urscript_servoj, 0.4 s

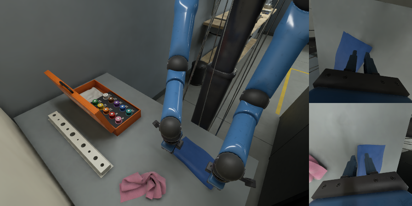R joints -30 27 59 9 -100 -64, 454 41 73, -29 0 -96, -95 -8 29, 27. L joints 4 14 78 -1 -108 -90, 456 246 73, -29 -1 -96, 96 8 -29, 24. Torso joints 845. Base. Camera 808 189 701, -58 -44 -69, -64 77 4
servoj([-0.5299, 0.4630, 1.0215, 0.1487, -1.7390, -1.1152]) # right
rq_move(182) # right
servoj([0.0726, 0.2393, 1.3592, -0.0147, -1.8874, -1.5634]) # left
rq_move(190) # left
set_torso([0.845])
set_base([0.000, 0.000, 0.0000])

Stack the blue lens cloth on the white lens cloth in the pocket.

servoj([-0.5900, 0.4564, 1.0505, 0.0804, -1.7132, -1.3065]) # right
servoj([0.0999, 0.1063, 1.5479, 0.0342, -1.8747, -1.3239]) # left
rq_move(179) # left
set_base([0.000, 0.000, 0.0001])
